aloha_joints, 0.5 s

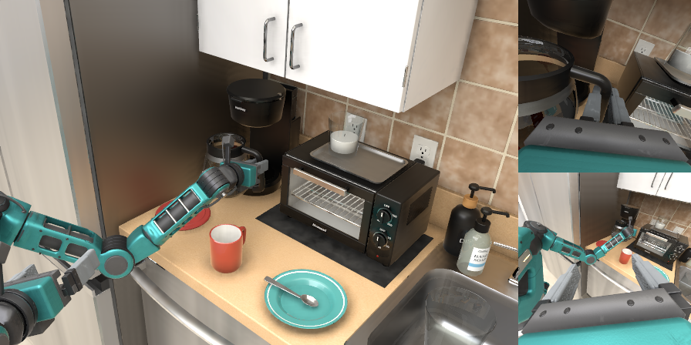R joints 60 32 0 126 -72 87 -15, 327 -105 319, 17 95 -25, 94 -8 33, 94. L joints 57 3 14 72 126 59 39, 672 484 170, 58 79 -20, 81 -57 11, 18. Torso joints 145. Camera 583 -716 838, 6 86 -50, 100 -6 3
[0.994, 0.061, 0.237, 1.248, 2.208, 1.038, 0.680, 0.19, 1.049, 0.562, 0.003, 2.200, -1.257, 1.514, -0.270, 1.00, 0.145]

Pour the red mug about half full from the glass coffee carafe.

[1.016, 0.001, 0.227, 1.338, 2.183, 1.106, 0.668, 0.00, 1.045, 0.563, 0.008, 2.202, -1.255, 1.514, -0.271, 1.00, 0.146]
